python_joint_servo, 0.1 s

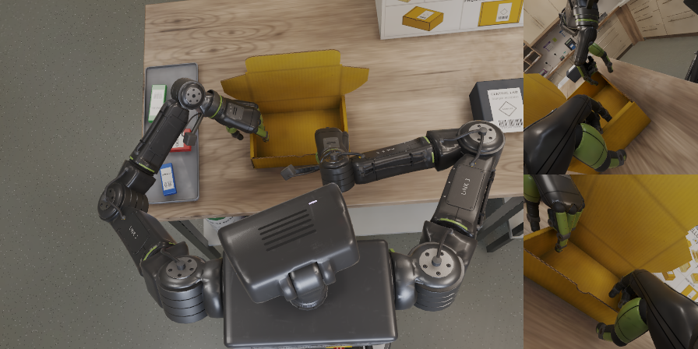R joints 72 31 -91 133 31 -100 96, 386 -57 928, 7 0 -100, 100 1 7, 30, tips 15 15 124, 15 78 125, 6 43 74, -10 40 66, -21 39 58. L joints 51 38 -49 89 101 -82 -65, 450 119 914, -3 -15 -99, 22 96 -15, 33, tips 16 -13 125, 15 -80 126, 6 -42 71, -10 -40 65, -21 -39 59. Torso joints 436. Base. Camera -87 -12 2179, 32 8 -94, -4 -99 -10
right.servo_j([1.250, 0.539, -1.583, 2.322, 0.534, -1.740, 1.680])
right.gripper.move(0.030)
right.move_thumb(0.015, 0.015, 0.124)
right.move_index(0.015, 0.078, 0.125)
right.move_middle(0.006, 0.043, 0.074)
right.move_ring(-0.010, 0.040, 0.066)
right.move_little(-0.021, 0.039, 0.058)
left.servo_j([0.891, 0.661, -0.855, 1.548, 1.754, -1.435, -1.135])
left.gripper.move(0.033)
left.move_thumb(0.016, -0.013, 0.125)
left.move_index(0.015, -0.080, 0.126)
left.move_middle(0.006, -0.042, 0.071)
left.move_ring(-0.010, -0.040, 0.065)
left.move_little(-0.021, -0.039, 0.059)
torso.move(0.436)
base.move(0.000, 0.000, 0.000)

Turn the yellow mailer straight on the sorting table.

right.servo_j([1.250, 0.539, -1.582, 2.322, 0.535, -1.739, 1.679])
right.move_middle(0.006, 0.043, 0.075)
right.move_little(-0.021, 0.039, 0.059)
left.servo_j([0.890, 0.659, -0.859, 1.545, 1.752, -1.437, -1.134])
left.move_middle(0.006, -0.044, 0.078)
